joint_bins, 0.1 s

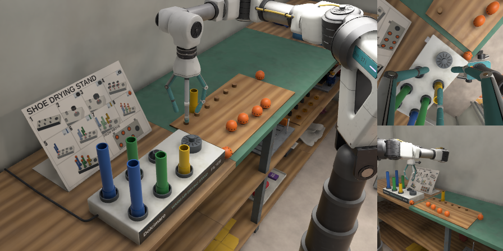R joints 78 64 -74 108 -93 95 79, 454 -268 1037, 0 2 -100, -81 59 1, 63, tips 0 -38 199, 33 19 199, -32 19 199. Torso joints 440. Base. Camera 578 773 1742, -10 -80 -58, -99 12 1

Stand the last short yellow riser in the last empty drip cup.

125 138 129 127 128 126 118 92 128 128 128 128 128 128 128 128 128 128 128 128 128
